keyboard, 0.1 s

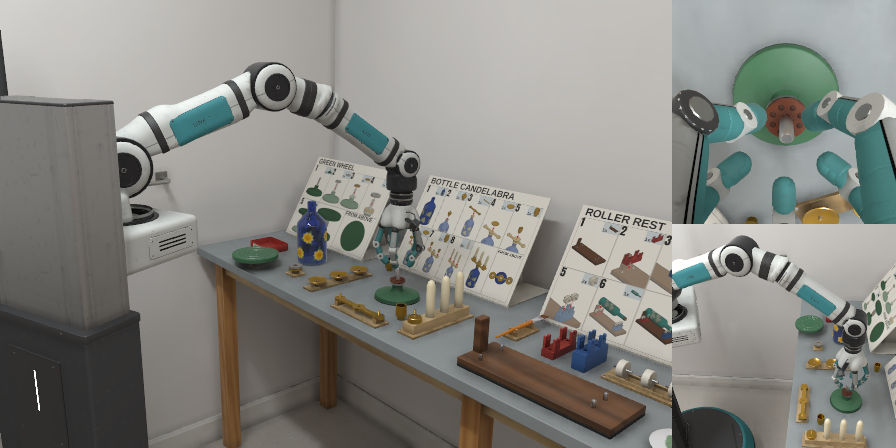R 168 496 1542, 0 100 0, -77 0 63, 50, tips 0 -33 147, 31 -10 147, 19 27 147, -19 26 147, -31 -10 147. Camera 601, 0 25 97, 100 -1 0

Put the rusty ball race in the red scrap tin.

> f9
